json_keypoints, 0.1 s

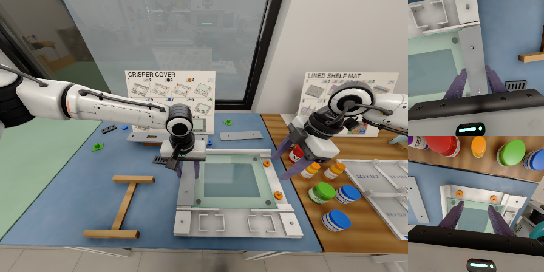R 413 -253 97, -1 17 -99, -100 -1 0, 70. L 409 67 35, 0 0 -100, 0 100 0, 53. Base. Camera 151 2 497, 71 2 -71, 2 -100 0
{"right": {"points": [413.4, -273.5, 214.7, 457.6, -252.4, 96.3, 367.8, -253.6, 96.7]}, "left": {"points": [408.5, 66.5, 154.7, 408.9, 103.3, 34.8, 409.1, 30.1, 34.6]}, "base": [0.0, 0.0, 0.000]}

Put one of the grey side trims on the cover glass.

{"left": {"points": [408.5, 66.4, 154.7, 408.9, 110.8, 34.8, 409.0, 22.6, 34.6]}}
